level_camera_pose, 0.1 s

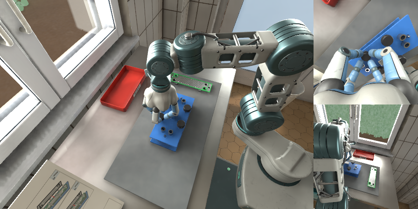R 6 543 347, 0 100 0, 95 0 -33, 25, tips 0 -23 158, 24 0 158, 0 22 158, -22 0 158. Base. Camera 1570, -1 81 59, 100 2 0
R502636337500600500595500467025t500500500i500500500m500500500r500500500 B500500500

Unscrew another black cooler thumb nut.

R502634337500600500580500439029t500499500i499500499m500502500r499500499
